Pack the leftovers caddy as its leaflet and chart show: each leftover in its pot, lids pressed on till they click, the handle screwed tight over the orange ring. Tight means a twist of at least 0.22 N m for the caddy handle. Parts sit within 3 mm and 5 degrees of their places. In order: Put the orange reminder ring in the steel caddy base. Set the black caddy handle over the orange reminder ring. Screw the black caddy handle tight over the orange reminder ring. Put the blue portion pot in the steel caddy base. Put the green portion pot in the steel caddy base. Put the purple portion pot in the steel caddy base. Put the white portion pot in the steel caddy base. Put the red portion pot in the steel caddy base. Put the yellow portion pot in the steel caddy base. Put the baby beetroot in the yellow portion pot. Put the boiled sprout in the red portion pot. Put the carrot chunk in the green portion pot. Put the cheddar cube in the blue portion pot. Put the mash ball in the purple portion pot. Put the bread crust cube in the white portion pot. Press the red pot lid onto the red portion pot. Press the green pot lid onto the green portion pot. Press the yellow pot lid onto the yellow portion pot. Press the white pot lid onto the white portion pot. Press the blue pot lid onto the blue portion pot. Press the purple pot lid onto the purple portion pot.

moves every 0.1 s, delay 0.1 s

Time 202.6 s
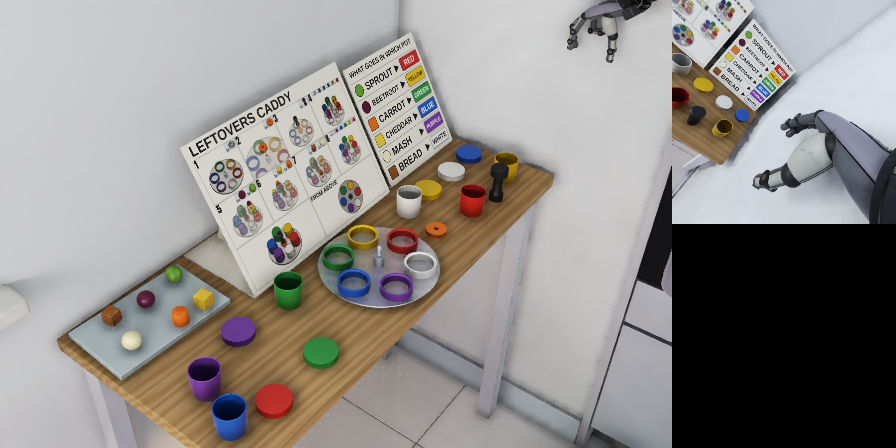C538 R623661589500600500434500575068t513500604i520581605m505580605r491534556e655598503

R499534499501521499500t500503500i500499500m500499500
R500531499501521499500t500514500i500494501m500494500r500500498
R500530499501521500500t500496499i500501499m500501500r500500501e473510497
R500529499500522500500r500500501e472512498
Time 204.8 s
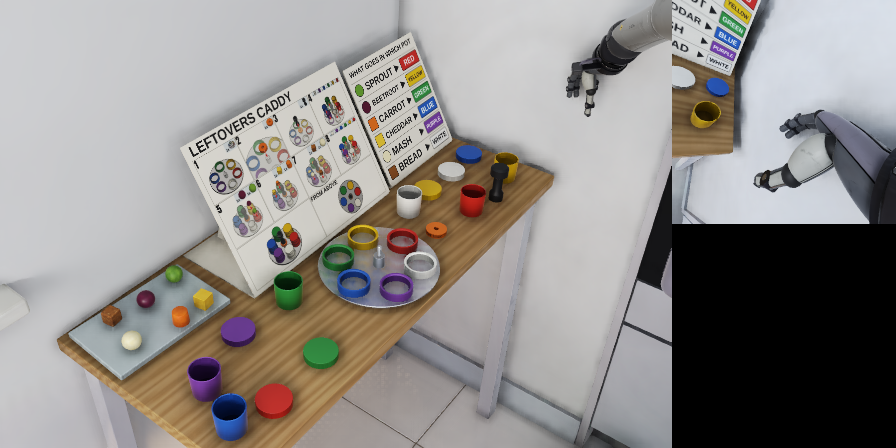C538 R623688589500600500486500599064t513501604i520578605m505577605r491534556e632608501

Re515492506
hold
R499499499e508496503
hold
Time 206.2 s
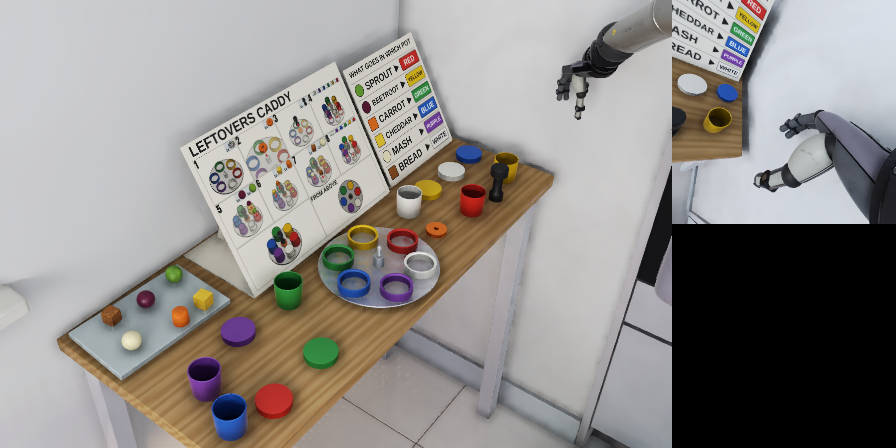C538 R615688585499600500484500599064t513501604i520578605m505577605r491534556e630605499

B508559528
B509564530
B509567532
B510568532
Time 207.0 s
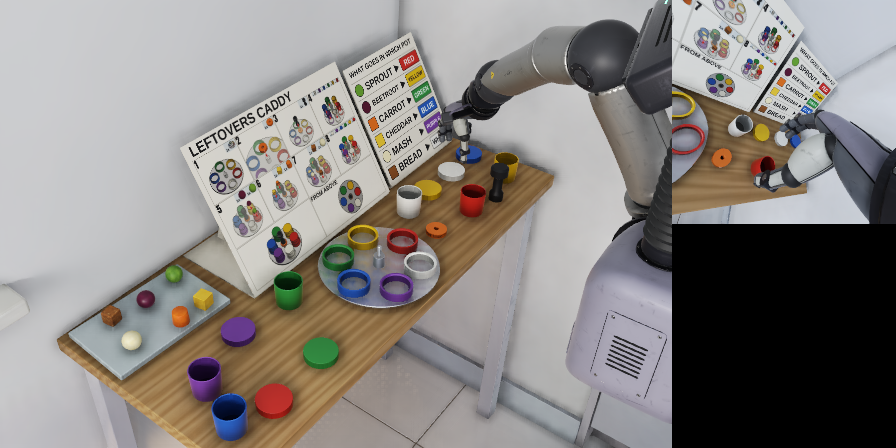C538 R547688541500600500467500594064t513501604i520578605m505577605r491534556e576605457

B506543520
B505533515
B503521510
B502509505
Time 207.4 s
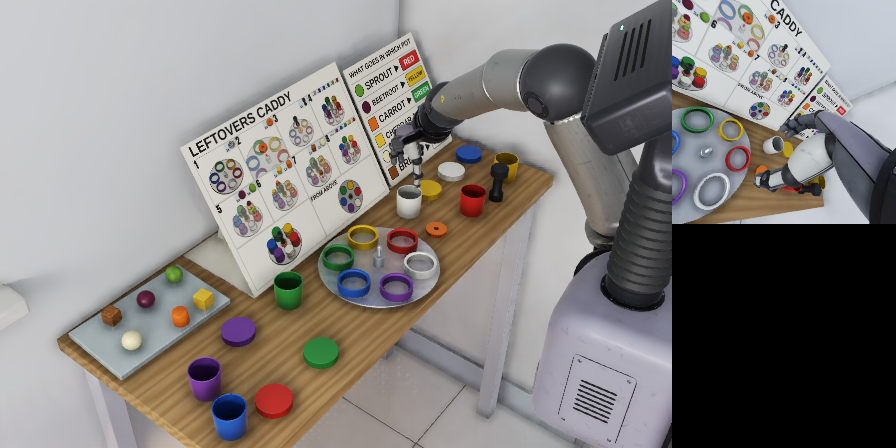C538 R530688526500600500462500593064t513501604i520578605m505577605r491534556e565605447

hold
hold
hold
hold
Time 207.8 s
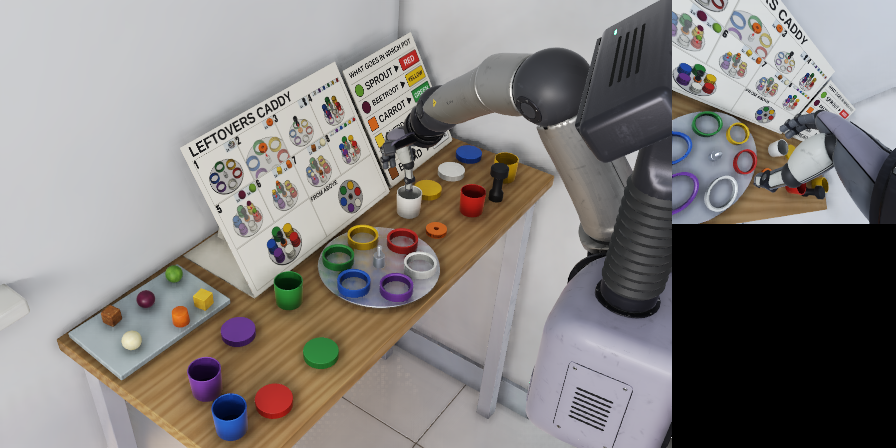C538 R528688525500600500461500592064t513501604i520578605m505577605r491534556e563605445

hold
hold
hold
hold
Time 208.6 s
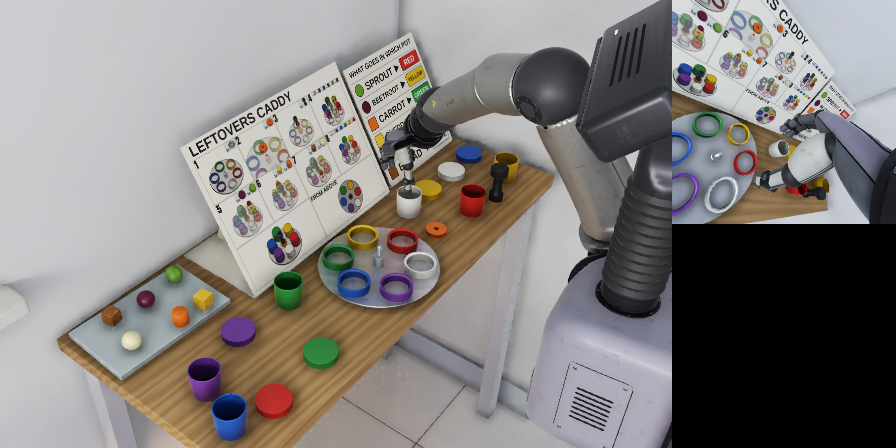C538 R527689524499600500461500592064t513501604i520578605m505577605r491534556e563605446

R479521503501495507500
R474525503502495508500
R471527503502496510500
R470528504503498512500
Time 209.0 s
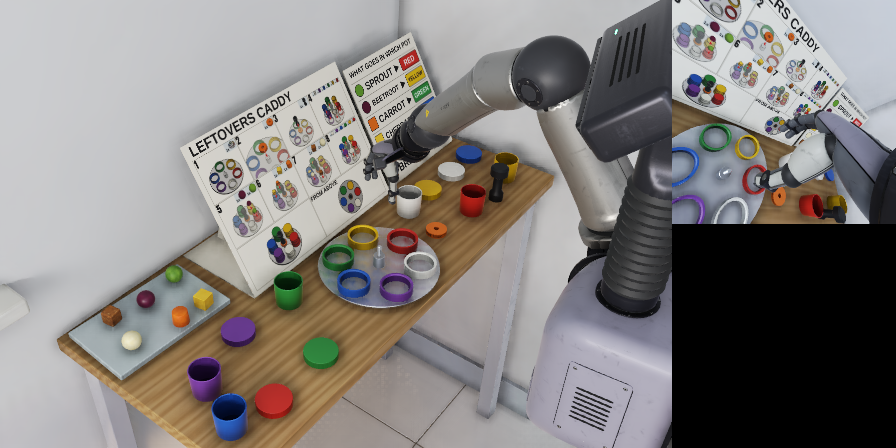C538 R519696526491600501456495590064t513501604i520577605m505577605r491534556e565606455

R471526506503502513500e517517556
R475524508504506513500e521522559
R482520512504511512500e525527560
R492517516504515510500e529533558
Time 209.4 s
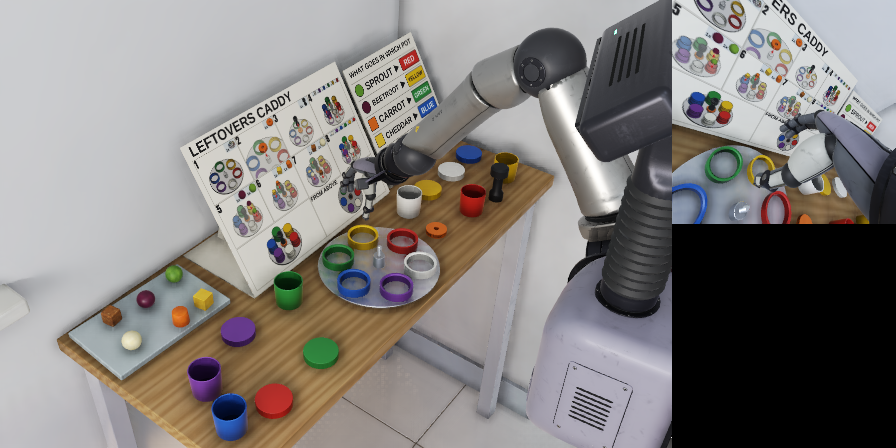C538 R509706528477597505460485590064t513501604i520577605m505577605r491534556e569611473

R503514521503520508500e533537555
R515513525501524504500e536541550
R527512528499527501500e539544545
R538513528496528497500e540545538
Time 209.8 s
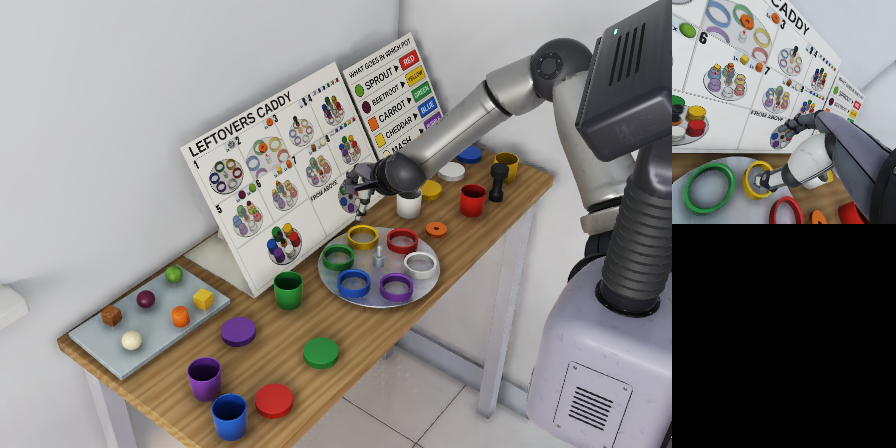C538 R510711536471595514484481597064t513501604i520577605m505577605r491534556e580623492

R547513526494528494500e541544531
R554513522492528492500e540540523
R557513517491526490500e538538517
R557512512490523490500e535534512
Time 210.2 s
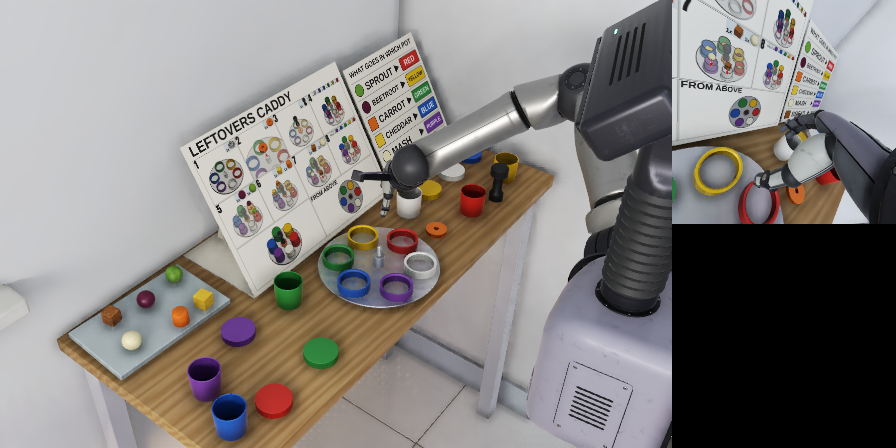C538 R529716546485598514520489597064t513501604i520577605m505577605r491534556e597641506

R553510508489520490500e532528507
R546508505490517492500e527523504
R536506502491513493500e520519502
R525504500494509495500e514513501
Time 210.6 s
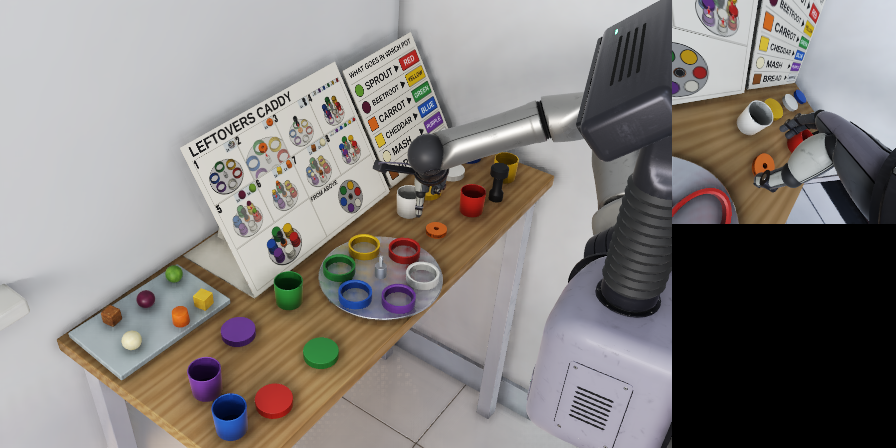C538 R546720549497600503540498592064t513501604i520577605m505577605r491534556e608651508

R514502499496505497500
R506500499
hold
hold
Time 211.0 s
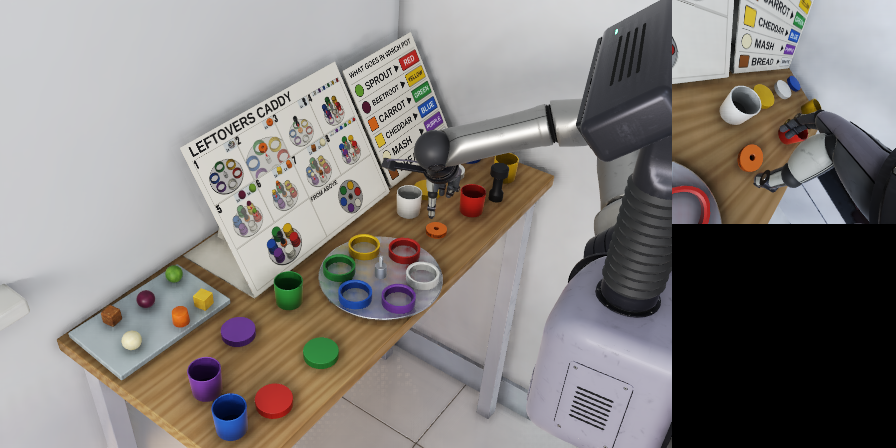C538 R550721548500600500544500590064t513501604i520577605m505577605r491534556e610652508

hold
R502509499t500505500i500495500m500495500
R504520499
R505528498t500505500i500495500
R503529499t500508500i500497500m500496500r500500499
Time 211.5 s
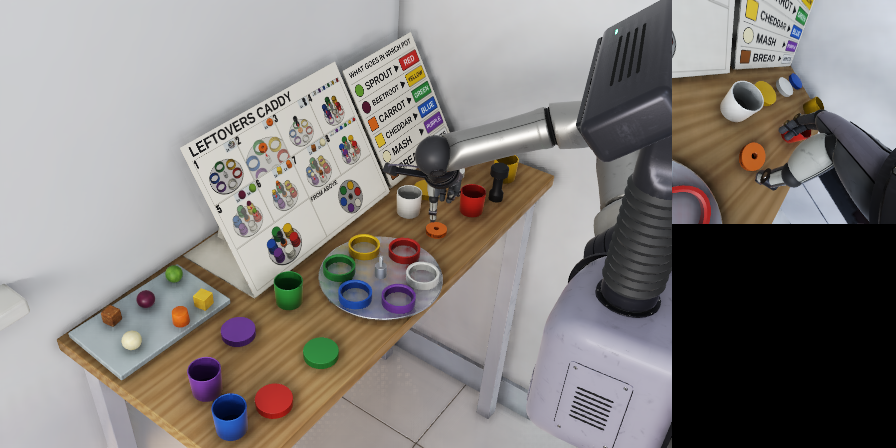C538 R551725548500600500544500590056t513505604i520573605m505573605r491534556e609653508

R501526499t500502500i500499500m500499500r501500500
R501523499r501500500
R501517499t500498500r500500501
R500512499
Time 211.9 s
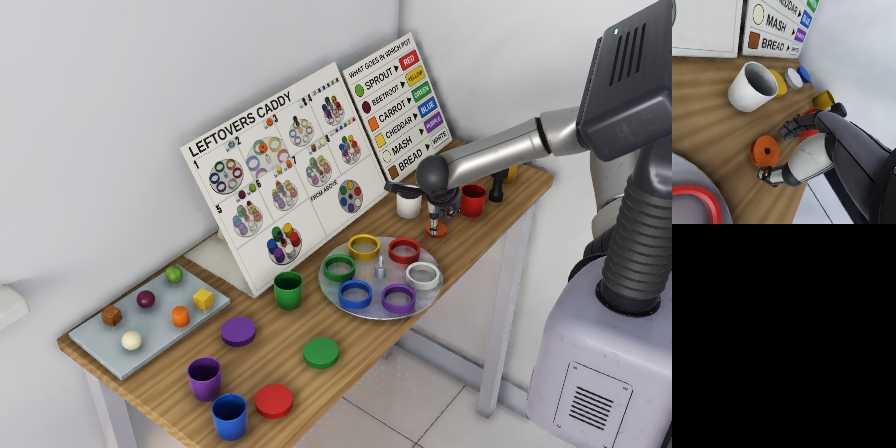C538 R552735548500600500544500590052t513508605i520572605m505572605r492534556e606655509

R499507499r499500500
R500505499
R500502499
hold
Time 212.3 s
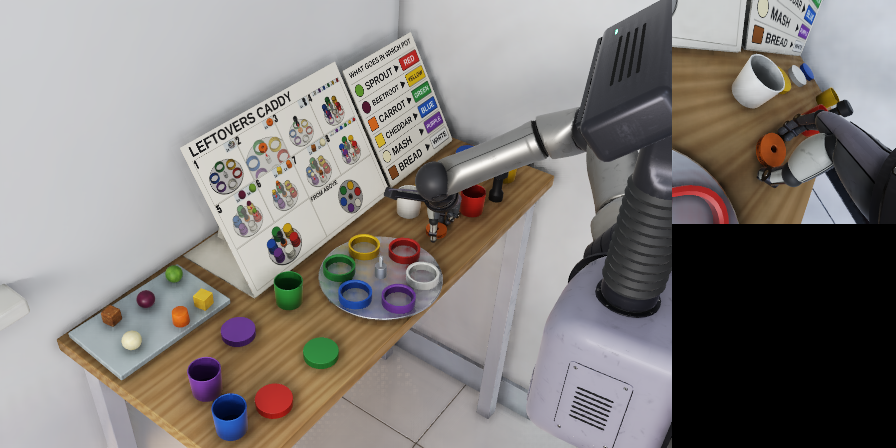C538 R552737548500600500544500590052t513507605i520572605m505572605r491534556e605655509

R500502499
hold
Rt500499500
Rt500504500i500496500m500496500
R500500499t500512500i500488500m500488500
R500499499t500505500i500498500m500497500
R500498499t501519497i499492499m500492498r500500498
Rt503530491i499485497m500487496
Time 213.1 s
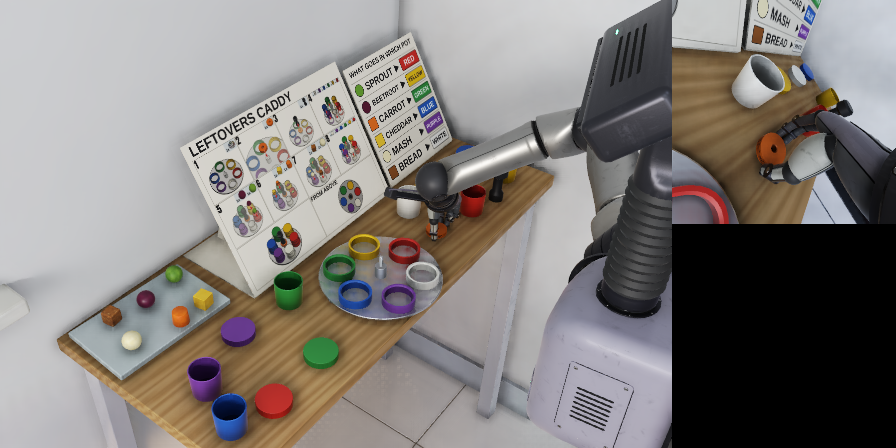C538 R552737548500600500544500590040t513514605i520566605m505565605r491534556e605655509

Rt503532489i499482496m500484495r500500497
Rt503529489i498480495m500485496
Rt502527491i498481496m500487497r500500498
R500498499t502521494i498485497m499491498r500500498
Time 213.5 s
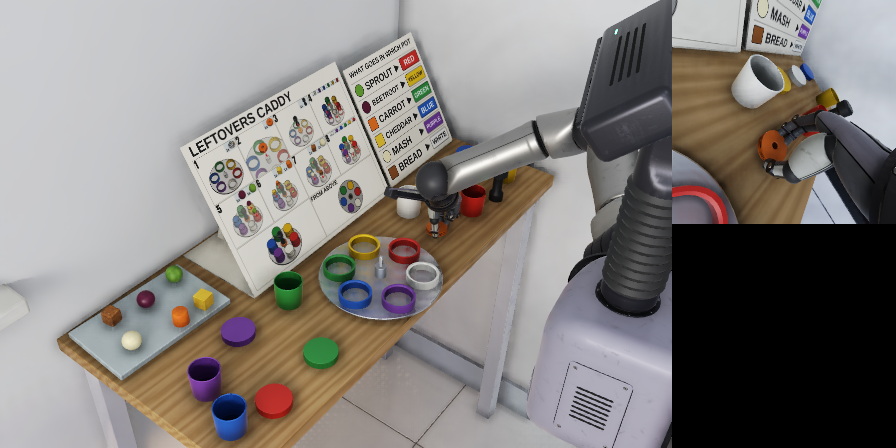C538 R552736548500600500544500590032t513519604i520565605m505561604r491534552e605655509

R500491498r500500498
R498482496t502520494r500500498
R492467490t502519495i499487498m500492498r500501498
R484458482500499500500t502518495m501493498r500501498e503490498
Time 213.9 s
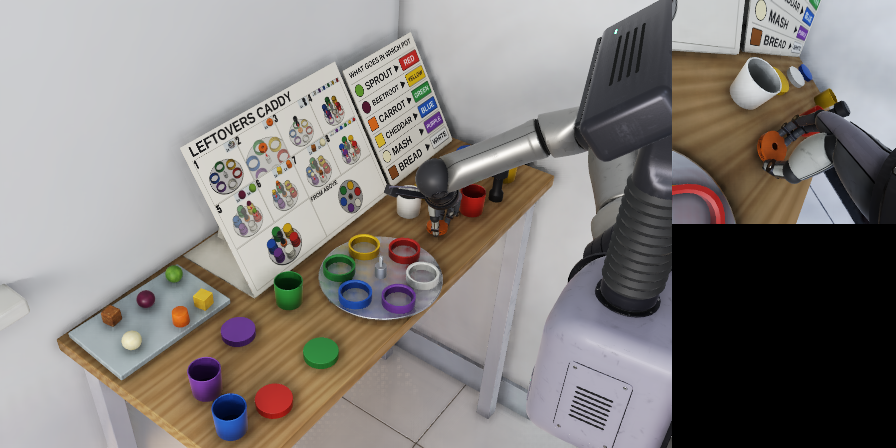C538 R552734548500600500544500590032t513518604i520565605m504561604r491534550e606655509

R474459470t502519495r500501498
R466468460500498499500t502521494i498486497m500492497
R460481453t503524493i498485497m499490497r500501499
R457491449500498500500t502519495i498487498m500493498r500501499
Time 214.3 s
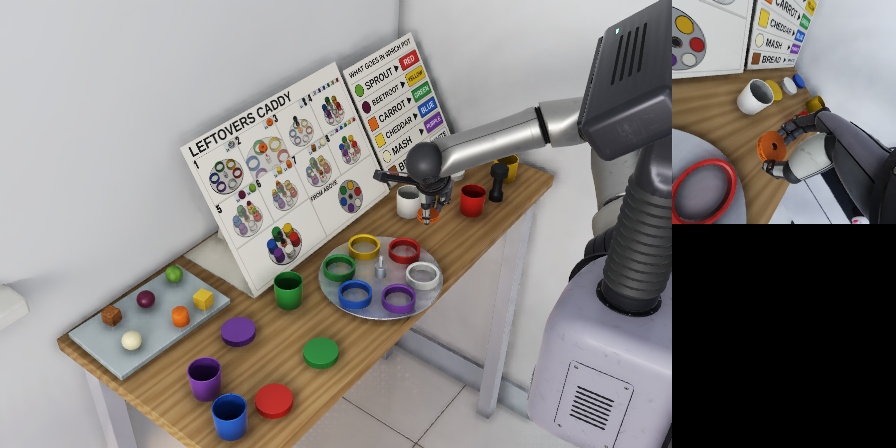C538 R544721539500600500543500590032t513518604i521564605m505561604r491535548e604650508

R457498448i498487497m500493498e454490495
R459501450500499500500t502520494r500501499e453494493
R465503459t502520495e458497492
R474505469t503524493i499485497m500491497e468499493
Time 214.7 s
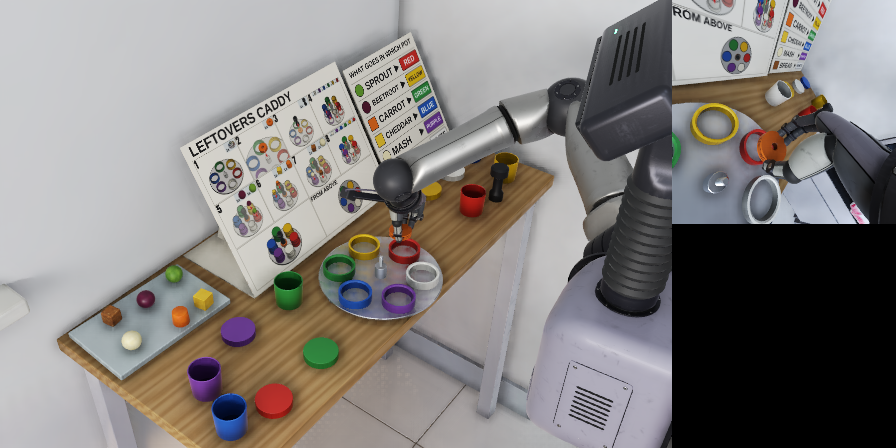C538 R528719520500600500541500591032t513518604i520564605m505561604r491536547e585645505

R485506482t503522494
R493506491i499486497
Rm500492498
hold
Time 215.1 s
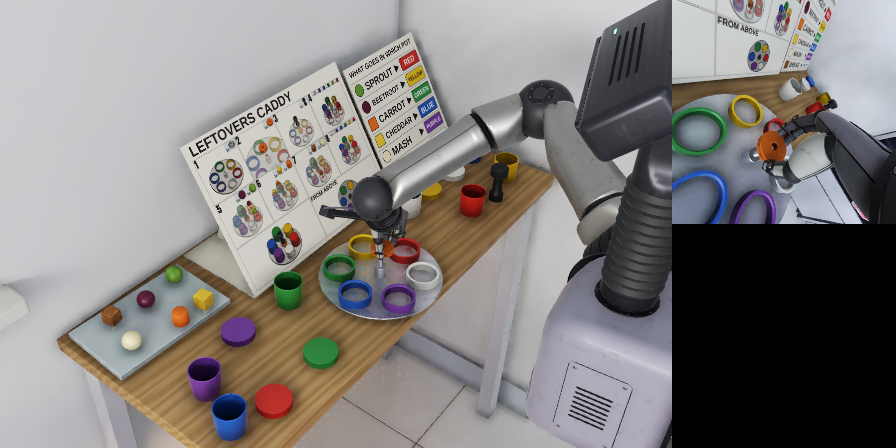C538 R522721514500600500541500591032t513518604i521564605m505561604r491537547e580645504

hold
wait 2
R500499498
R500499497t502521494
R499500496
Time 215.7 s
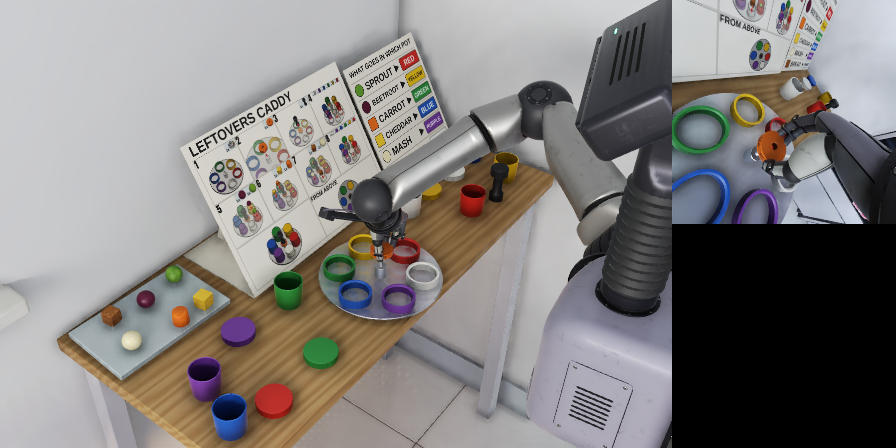C538 R522722514500600500541500591032t513518604i521564605m505561604r491537547e579645504

R499502497
R500505498
R500506499
R500506499
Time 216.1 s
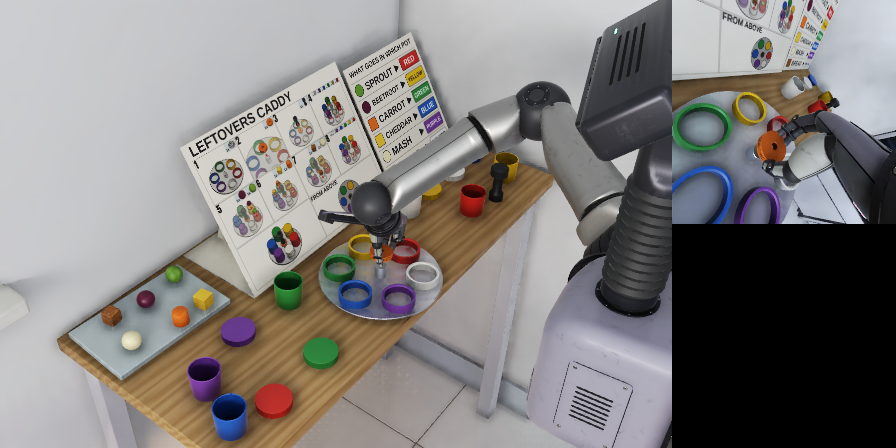C538 R522723513500600500541500591032t513518604i521564605m505561604r491537547e579646504

R500505499
R500505499
R500505499
R500505499
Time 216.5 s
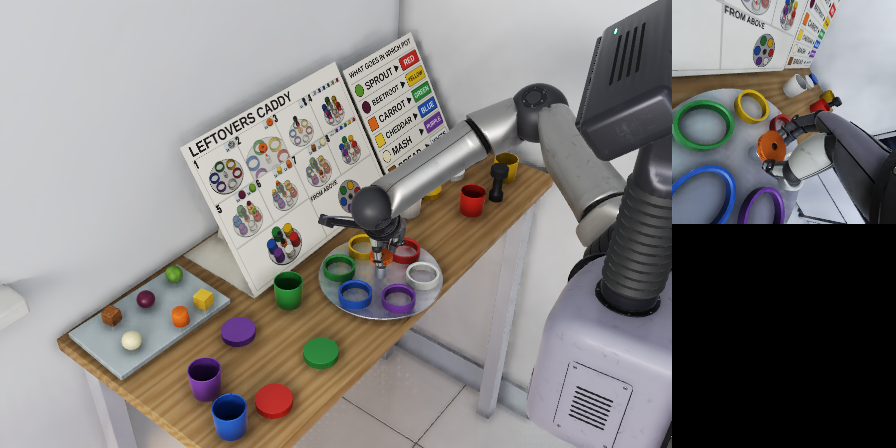C538 R522725513500600500541500591032t513518604i521564605m505561604r491537547e578647504

R500505499
R500505499
R500505499
R500506499
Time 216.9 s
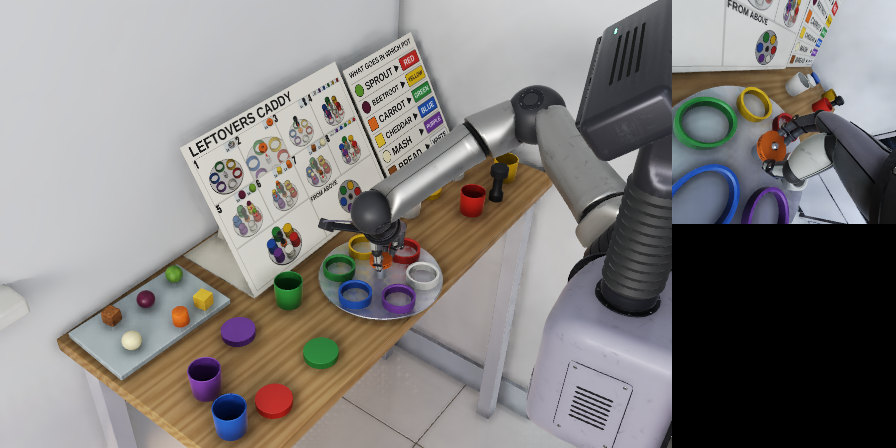C538 R522728513500600500541500591032t513518604i521564605m505561604r491537547e577648504

R500506499
R500505499
hold
hold
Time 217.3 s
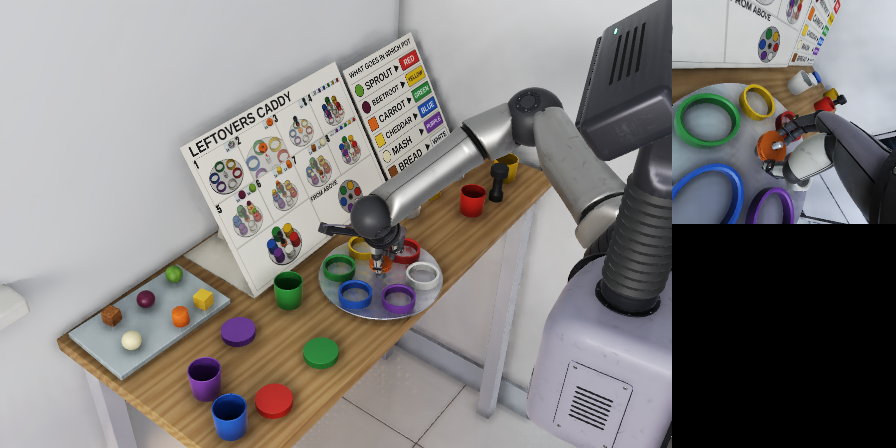C538 R522729513500600500541500591032t513518604i521564605m505561604r491537547e576648504

R500499499t502517496i498489498m500493498
Rt501506499i499496499m500498499
Rt500499500i500501500m500501500
R500498499t500498500i500502500m500502500
R500493499t500497500i500503500m500503500
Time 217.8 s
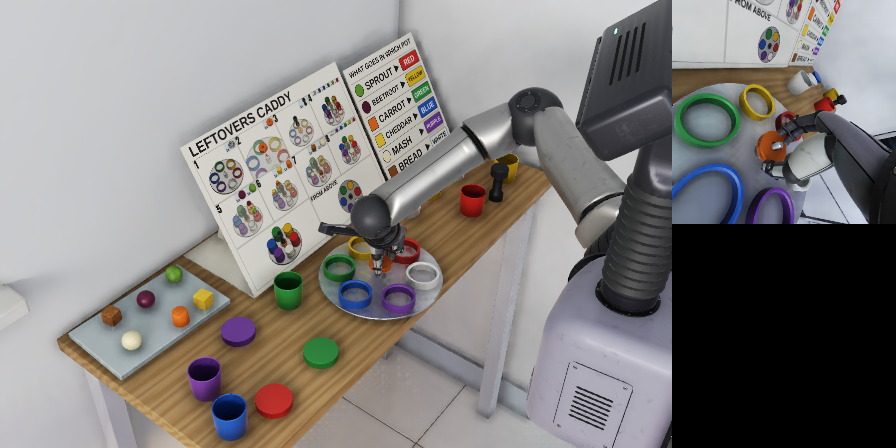C538 R522729513500600500541500591035t513516604i520566605m505562604r491537547e576648504

R500487499t500496500i500504500m500504500
R500480499t500488500i500511500m500512501r500499504e508494501
R501478499t500484500i500514500m500516501r500497505
R501483499i500509500r500498505
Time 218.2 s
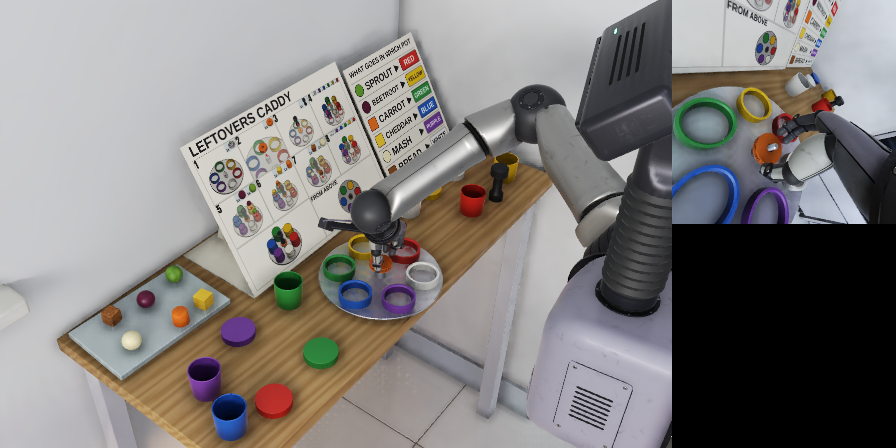C538 R522726513500600500541500591046t513511605i520571605m505567605r491536547e578647504

R500491498r500499505
hold
Rt499500500
R500499499r500500501
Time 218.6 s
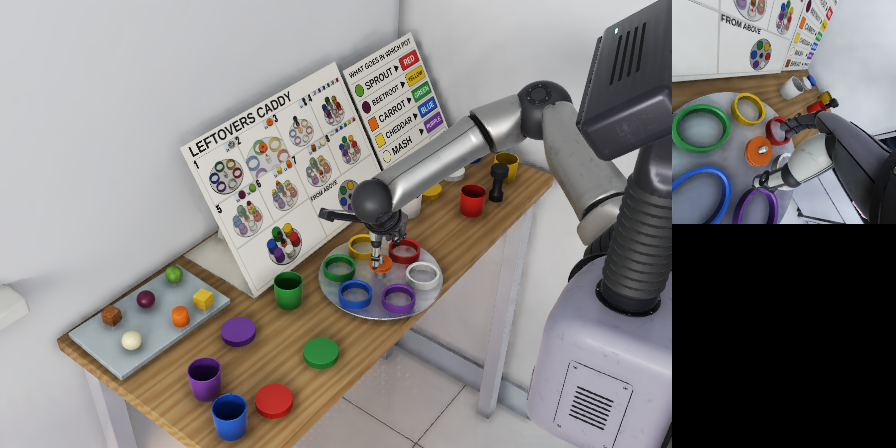C538 R522722513500600500541500591070t513498604i520580605m505580605r491534554e579645504

hold
R501499500500499500500
R502499501499499499500
R503499503497498497500
R505499506495497495500
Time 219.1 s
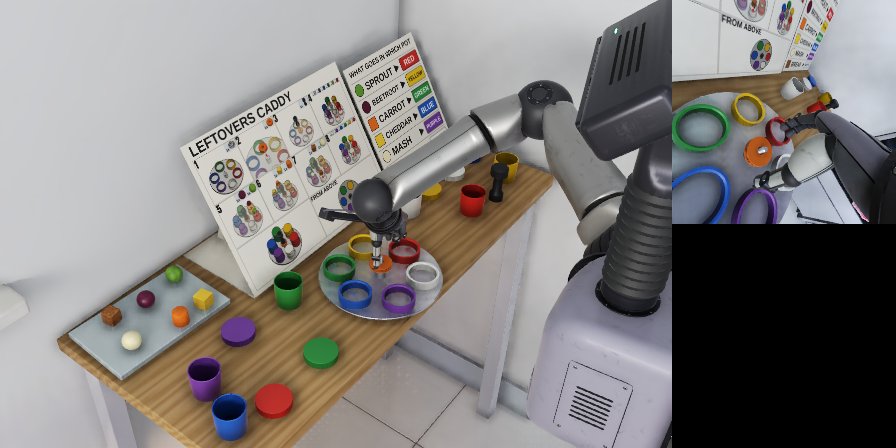C538 R522722514501600499540501592069t512499605i520580605m505580605r491534555e580645504

R507499509493496494500
R509498511491495493500
R511497513489493492500
R512497514487492491500
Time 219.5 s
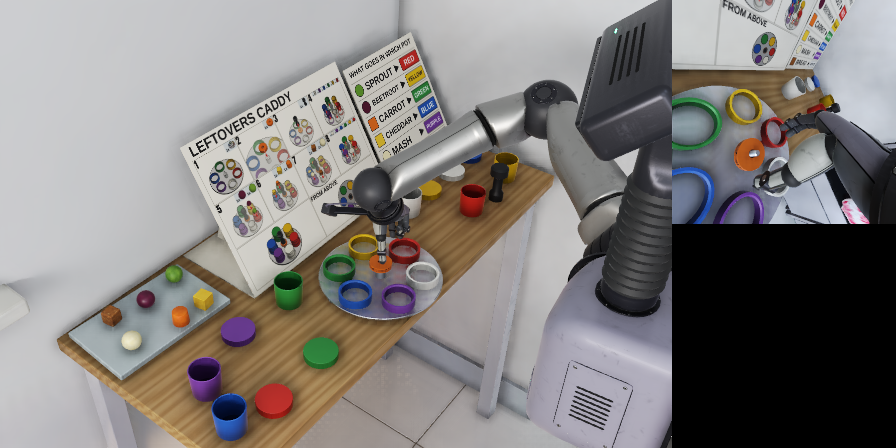C538 R526721517510599489535507593069t512499605i520580605m505580605r491534555e582646505

R514496516485490492500
R516495517482489492500
R518494519480487494500e516500503
R519493520479485495500e516499502
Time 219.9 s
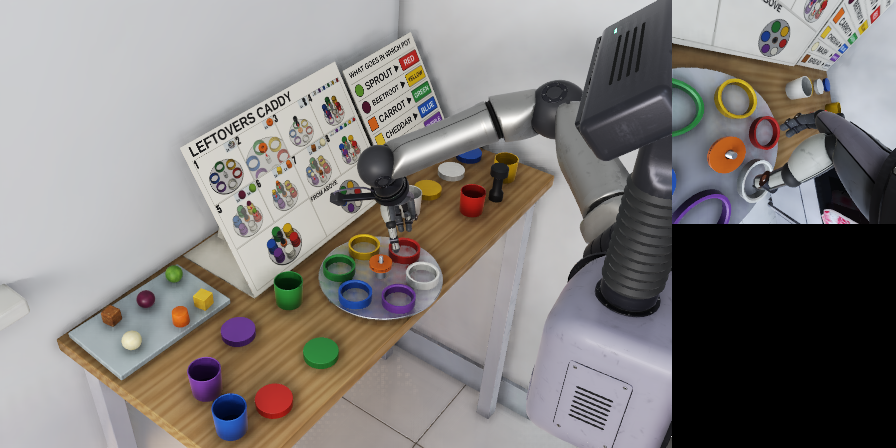C538 R530720522521594473526521594069t512499605i520580605m505580605r491534555e586646506

R520492521478483498500e517500502
R521491522478481500500e519501502
R523490524477479503500e519504503
R524489525478478507500e521505503
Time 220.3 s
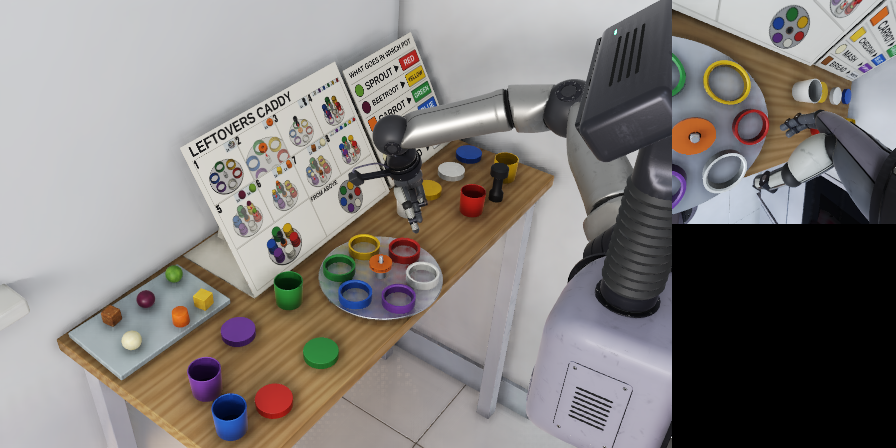C538 R539717530531582453504549587069t512499605i520580605m505580605r491534555e593646507

R525489526479476510500e521505502
R526489527482475513500e522505501
R527488528484474516500e520505501
R529489529487473518500e521508501
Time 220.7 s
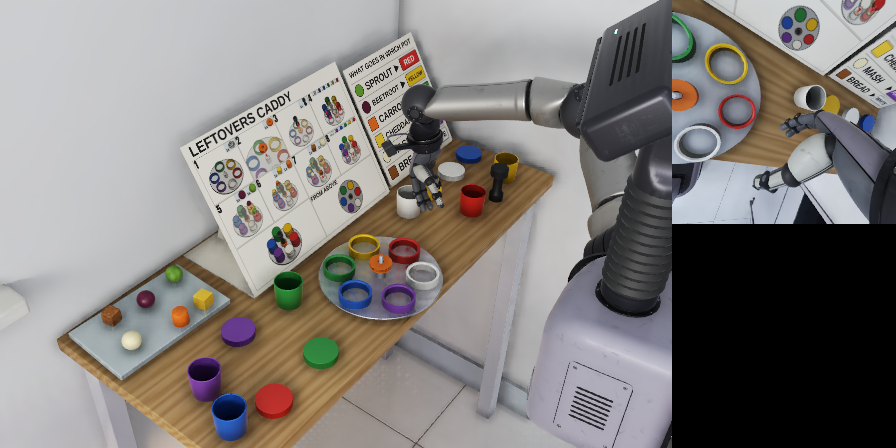C538 R548713540535575444473566570069t512499605i520580605m505580605r491534555e601648508

R530489529491473520500e520507501
R531491530495473522500e521508500
R531492530498474523500e520507498
R532493530502475523500e519509499
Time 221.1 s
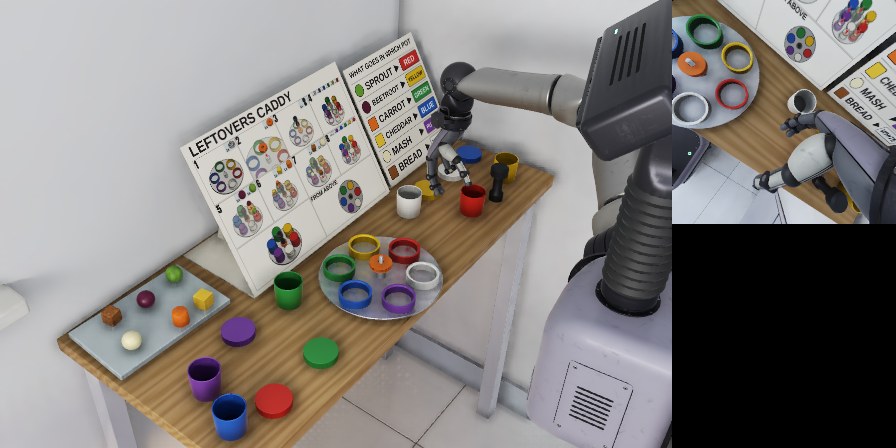C538 R557710550534578447441561552069t512499605i520580605m505580605r491534555e606650508

R532494529505476522500e517510499
R532495528509478521500e518509498
R531495527511480520500e515507498
R531496525513481518500
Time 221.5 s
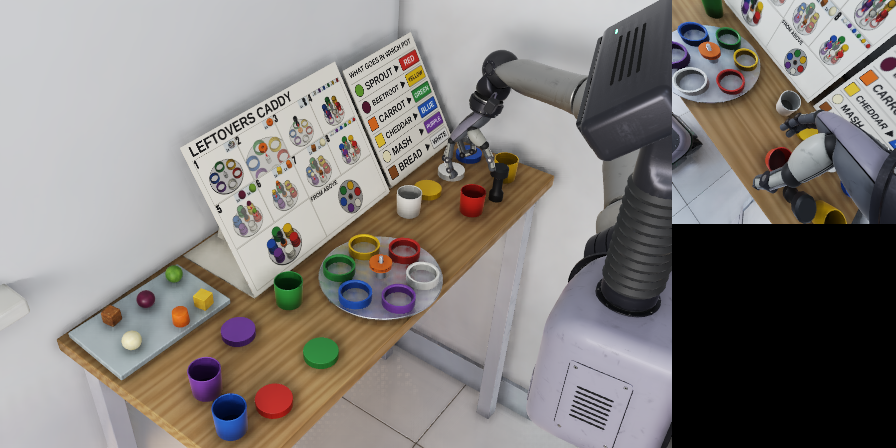C538 R568709561524589461415539534069t512499605i520580605m505580605r491534555e613653507

R529497524514483516500
R528498522514485514500
R526498520514487513500
R523498517514489511500e508505499
